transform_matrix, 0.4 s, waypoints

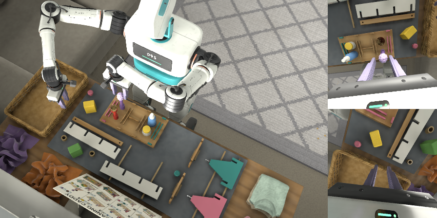R 460 -319 128, 0 0 -100, 96 29 0, 34. L 304 -87 180, 1 -1 -100, 4 -100 1, 50. Base. Camera 903 443 1583, -40 -20 -89, -49 87 3
right matrix: -0.293 0.956 0.001 0.460 0.956 0.293 -0.004 -0.319 -0.004 0.000 -1.000 0.128; gripper: 0.034
left matrix: 0.999 0.036 0.006 0.304 0.036 -0.999 -0.007 -0.087 0.006 0.008 -1.000 0.180; gripper: 0.050
base: 0.000 0.000 0.000

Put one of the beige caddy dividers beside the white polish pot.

left matrix: 1.000 0.028 0.002 0.310 0.028 -1.000 -0.004 -0.013 0.002 0.004 -1.000 0.236; gripper: 0.035
